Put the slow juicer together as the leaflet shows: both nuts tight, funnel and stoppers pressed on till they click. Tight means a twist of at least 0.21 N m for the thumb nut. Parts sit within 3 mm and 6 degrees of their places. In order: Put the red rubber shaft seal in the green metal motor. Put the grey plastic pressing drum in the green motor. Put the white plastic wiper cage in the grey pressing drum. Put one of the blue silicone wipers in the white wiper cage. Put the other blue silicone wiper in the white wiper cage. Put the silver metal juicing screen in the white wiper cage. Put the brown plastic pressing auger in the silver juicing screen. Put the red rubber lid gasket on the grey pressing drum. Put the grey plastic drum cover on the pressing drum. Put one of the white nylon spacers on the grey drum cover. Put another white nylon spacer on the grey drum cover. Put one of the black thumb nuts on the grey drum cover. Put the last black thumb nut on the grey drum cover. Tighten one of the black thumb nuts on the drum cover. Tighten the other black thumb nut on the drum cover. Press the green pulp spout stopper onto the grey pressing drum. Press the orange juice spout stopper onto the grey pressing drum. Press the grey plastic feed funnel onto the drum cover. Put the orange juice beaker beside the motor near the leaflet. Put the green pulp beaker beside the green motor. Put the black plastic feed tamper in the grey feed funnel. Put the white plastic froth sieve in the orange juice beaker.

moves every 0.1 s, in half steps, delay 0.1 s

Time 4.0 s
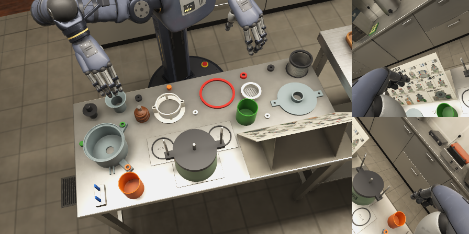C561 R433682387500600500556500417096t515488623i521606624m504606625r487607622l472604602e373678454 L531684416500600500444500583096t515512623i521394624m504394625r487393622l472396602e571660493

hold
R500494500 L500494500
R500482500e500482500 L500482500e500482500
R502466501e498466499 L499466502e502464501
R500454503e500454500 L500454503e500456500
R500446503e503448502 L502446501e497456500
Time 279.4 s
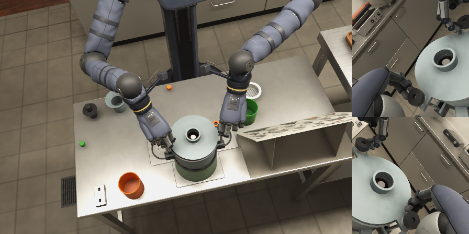C561 R467729357500600500560500420037t516522624i524573625m506575626r490540566l478539560e404717428 L518729366500600500525500597038t515478624i523423626m506428626r490460566l479461559e583675446

R464498485m500496499 L458498518i501507499m500501499
R500498474i499493500m500500501 L474498488i500502500m500505498
R535498464i499492500m500501501 L494500452i500499500m500506498
R542500479i500497500 L512502459m500501500
R526502505i500500499 L524502486
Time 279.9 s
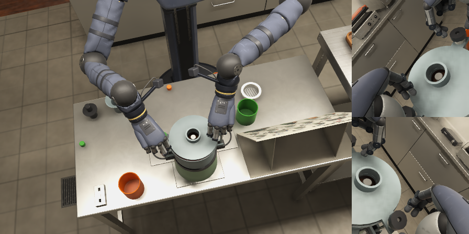C561 R466729350500600500560500420036t515521624i523571626m506572625r490540566l478539560e406715425 L511729362500600501526499597035t515479624i524429625m506428625r490460566l479461559e575676443

R520500520i500502500 L531500499
R526500522t503504501 L535500497t495497500
R532500515t504504501 L538502487t492497500
R533502510t505506500 L538502484t492494499e510494503
R511502529 L534502511t492491499e535494517
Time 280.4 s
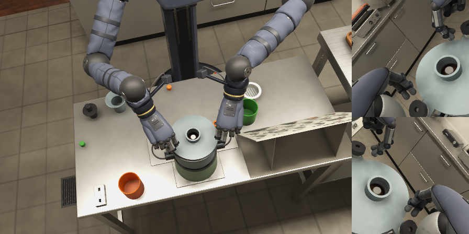C561 R472729355500600499560500420041t513517625i524573626m506572625r490540566l478539560e408717425 L518729361500600501526499597042t516484625i524428625m506428625r490460566l479461559e577676444

R479502547t503507499 L525502542t498495499e548494522
R468498528t499500500 L499498540t502500500
R471496495 L472494519
R470500474t498498500 L458500508i500502500
R461500472m499494498 L450500509t501501500i501506500
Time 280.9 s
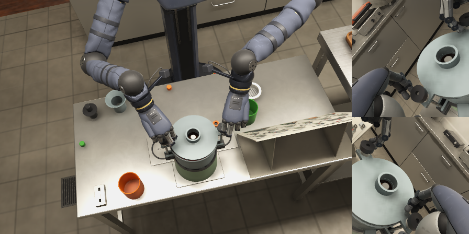C561 R469729359500600499560500420037t516523624i524573626m507577627r490540566l478539560e404718428 L520729366500600500525500597038t514478624i523422626m506428625r490460566l479461559e584675447

R459498481m499494498 L451498518i501508499
R465498486t500499500 L458498518i500506499
R500498474i499493499m501500500 L475500486i500501500m501505499
R535500464i499492499m500501501 L494500452i500499500m501506498
R540502481i500497499 L512500459i500498500m500502499
